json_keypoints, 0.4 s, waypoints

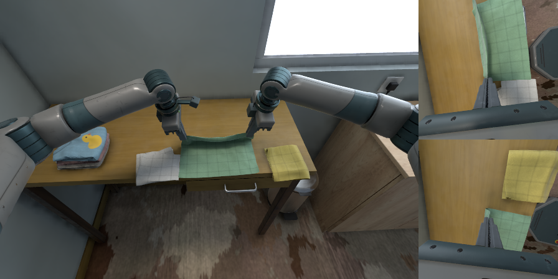R 658 -186 914, 20 10 -98, -98 0 -20, 2. L 651 69 920, 19 -14 -97, -98 -1 -19, 2. Base. Head -3 49. Camera 135 -5 1488, 65 -3 -76, -5 -100 0
{"right": {"points": [634.4, -197.7, 1030.7, 668.9, -186.1, 915.8, 646.9, -186.0, 911.4]}, "left": {"points": [628.2, 85.0, 1036.2, 639.9, 68.5, 917.4, 661.6, 68.8, 921.6]}, "base": [0.0, 0.0, 0.000], "head": [-0.050, 0.851]}

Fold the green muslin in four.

{"right": {"points": [575.0, -195.3, 1009.3, 638.2, -186.5, 906.8, 615.3, -186.5, 895.8]}, "left": {"points": [566.7, 84.5, 1016.4, 609.0, 70.9, 904.5, 627.1, 70.9, 913.1]}, "base": [-0.1, 0.1, 0.000]}
